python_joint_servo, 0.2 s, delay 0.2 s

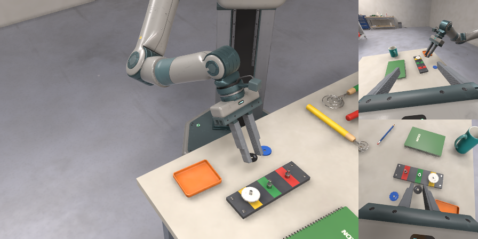R joints 50 17 -45 97 -136 90 11, 702 -20 82, 37 34 -87, 66 -75 -1, 31. L joints 43 50 -20 87 111 -76 135, 677 307 239, 29 -86 -41, -91 -38 14, 128. Torso joints 696. Camera 1427 -126 846, -74 -9 -66, -7 100 -4
right.servo_j([0.874, 0.290, -0.784, 1.701, -2.370, 1.566, 0.197])
right.gripper.move(0.031)
left.servo_j([0.744, 0.873, -0.341, 1.516, 1.940, -1.333, 2.352])
left.gripper.move(0.128)
torso.move(0.696)

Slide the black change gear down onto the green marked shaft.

right.servo_j([0.893, 0.200, -0.836, 1.678, -2.593, 1.653, 0.564])
right.gripper.move(0.000)
left.servo_j([0.743, 0.873, -0.341, 1.516, 1.939, -1.332, 2.351])
